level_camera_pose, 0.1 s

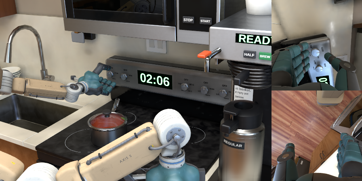R 58 662 754, 0 100 0, -3 0 100, 156, tips 0 -96 181, 43 93 184, 14 93 184, -14 93 184, -43 93 184. L -190 654 1878, 55 1 83, 15 -98 -10, 54, tips 0 41 180, 43 -39 183, 14 -39 183, -14 -39 183, -43 -39 183. Camera 848, -2 37 93, 100 5 0
R514666438500600500497500600156t500500500i500500500m500500500r500500500l500500500 L453664720555501583515402490054t500500500i500500500m500500500r500500500l500500500

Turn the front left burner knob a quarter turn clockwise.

L453664721555501583515402490051t500499500
